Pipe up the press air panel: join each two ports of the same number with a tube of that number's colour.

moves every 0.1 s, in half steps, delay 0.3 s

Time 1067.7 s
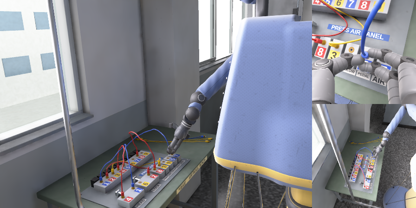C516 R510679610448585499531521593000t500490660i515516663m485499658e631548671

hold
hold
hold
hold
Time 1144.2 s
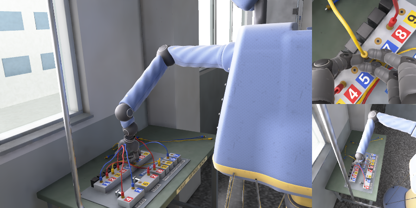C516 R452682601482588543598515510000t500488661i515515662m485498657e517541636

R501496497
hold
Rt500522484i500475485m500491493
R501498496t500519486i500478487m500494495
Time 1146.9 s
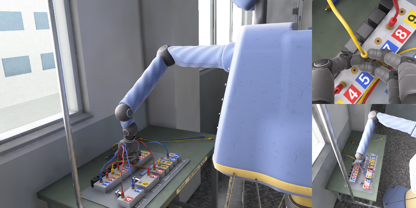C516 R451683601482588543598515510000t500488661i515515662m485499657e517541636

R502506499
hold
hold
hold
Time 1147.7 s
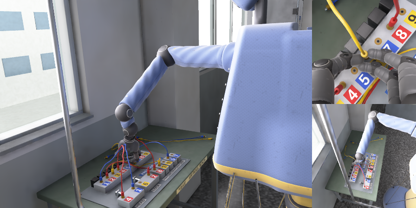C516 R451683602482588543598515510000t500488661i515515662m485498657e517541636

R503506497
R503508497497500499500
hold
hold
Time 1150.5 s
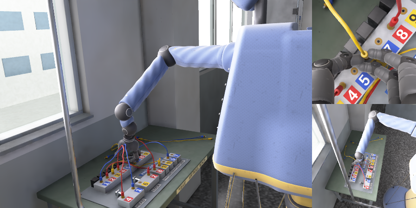C516 R451683602484590541599513510000t500489660i515515662m485498657e519542637

R503500495505500503500
R503500495504500501500
R503500495503500501500
hold
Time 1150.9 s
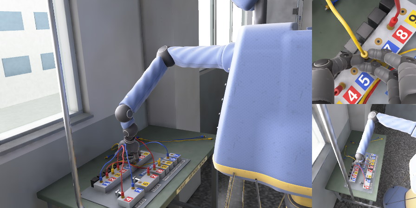C516 R451683602481588545598516511000t500489660i515515662m485498657e516542635

hold
hold
R501500497t500513492i500485492m500494496
R501498497t500501500i500499500m500499500
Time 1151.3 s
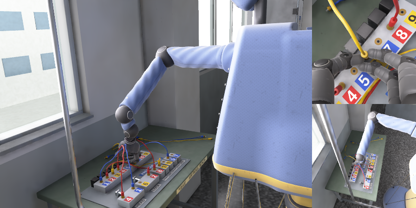C516 R451683602481587546598516511000t500489660i515515662m485498657e516542635

Rt500498500i500501500m500502500
Rt500497500i500503500m500503500
R501498497t500496500i500504500m500504500
R501494497497500499500t500493499i500507499m500513501
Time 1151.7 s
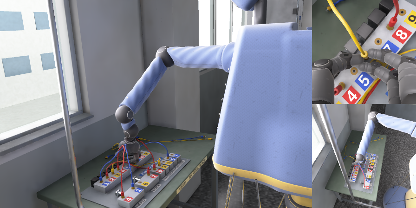C516 R451683602481587546598516511000t500488661i515516662m485499657e516542635

R499490498490496495500i500505499m500515502
R499486498483490493500i500500498m500513502e540484536
R502482499479488492500t500499499i500496499m500508502
R502480499477486493500i500496499
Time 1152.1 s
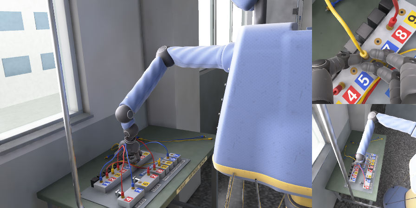C516 R451683602482589543598515512012t500481660i515522662m485510658e518541637

R502484499474486491500
R499478503474486491500
R501480502478486490500m500501500
R499482498482488491500
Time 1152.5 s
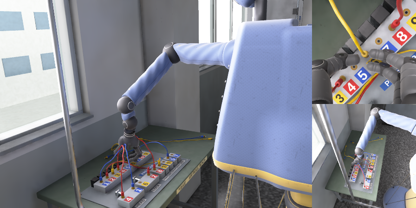C516 R452680601485596525598511519015t500480659i515519660m485517660e529538645

R499490496490494495500
R501494497496498499500
R502496499
hold
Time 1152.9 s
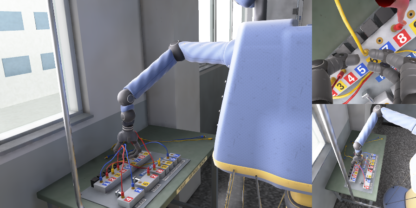C516 R452677601489599512596508526015t500480659i515518660m485518660e535536649

hold
R499498503499500496500t500504500i500495500m500496500
R498498507496500495500t500505500m500495500
R497496505t500505500i500495500
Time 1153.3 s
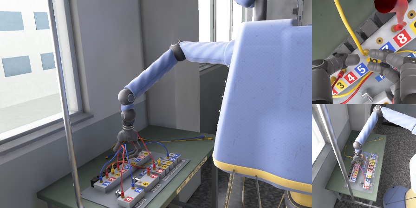C516 R452677602488599512596508526016t500480659i515518660m485518660e536536650

Rt500504500i500495500m500495500
R501496496t500503500i500495500m500495500
R501498496t500504500i500495500m500495500
R503502495t500504500i500494500m500495500
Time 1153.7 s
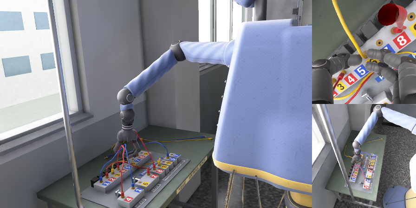C516 R451677603490599510596507526005t500486659i515513660m485513660e536536650

R504508492t500504500i500495500m500495500
R504514492t500505500i500494500m500495500
R505522494t500501499i500498499m500499499
R508530498t500505497i500496498m500498498
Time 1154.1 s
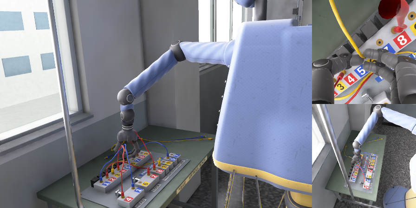C516 R451678602490599510596507526000t500489659i515508660m485507660e536537650

R508534500t500508496i500494497m500496497
R506534500t500510497i500493499m500495497
R506536500499500496500t500509498
R508536500
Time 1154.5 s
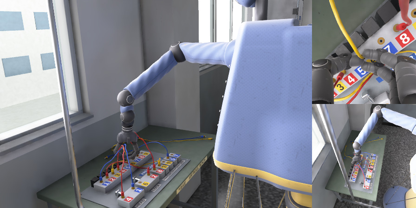C516 R451679601490599510596507526000t500489656i515507657m485504658e535538650

R508536500499500498500
hold
hold
hold
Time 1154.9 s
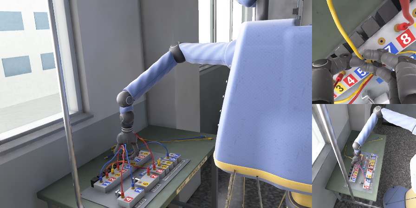C516 R451680602490599511596507526000t500490654i515507655m485502657e534539649

hold
R506532498
R504534499
R504536499
R506538498
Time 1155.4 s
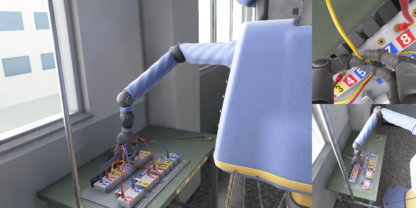C516 R451680602490599510596507526000t500490654i515507655m485502657e534539649

hold
hold
R508514498
R508496498
R506490498
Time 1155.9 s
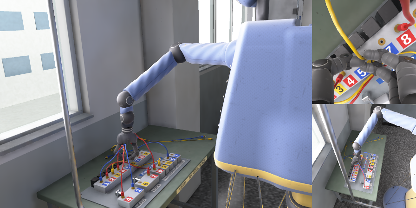C516 R451681602490599511596507526000t500491653i515508655m485502657e534540649

R506488498
R503490497i500492497
hold
Ri500491496m500497498
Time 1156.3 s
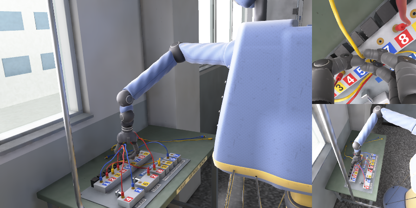C516 R452679602491599510596506526000t500490658i515507659m485502658e535538650

Rt500509494
Ri500492496
Rt500504496i500497497m500502499
Rt500495499i500506499m500511501
Rt500488501i500512500m500517502
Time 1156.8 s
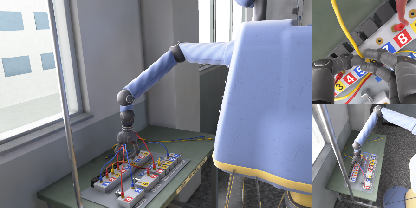C516 R452678602491599510596506526000t500490659i515507660m485502658e535538650

Rt500487501i500513501m500515502
hold
Rt500497500
R501498497i500501500
hold
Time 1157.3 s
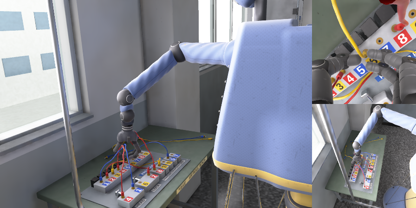C516 R452678602491599510596506526017t500479659i515519660m485518660e535538650

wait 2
R501496497506500505500
R501494497511502509500e492494496
R503494495517506514500
R503496495520508517500
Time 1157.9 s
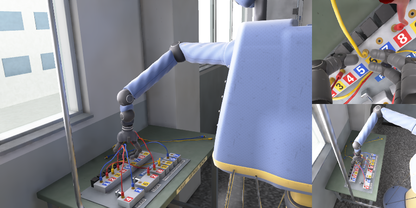C516 R452678602490599511596507526021t500478659i515521660m485520660e535538650

R503498495522508516500
R501498496522508516500
R501498496519508515500
R503498497516508512500
